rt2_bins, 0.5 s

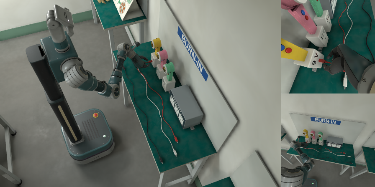R 585 24 850, 75 16 -64, -9 -93 -35, 12, tips 15 28 124, 15 66 125, 7 43 73, -10 41 64, -22 39 59. Base. Camera 21 -1095 2396, 22 49 -84, 91 -42 0

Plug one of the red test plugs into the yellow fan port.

0 126 129 127 128 128 128 237 128 132 128 129 124 128 128 128 129 128 127 128 128 128 128 128 128 128
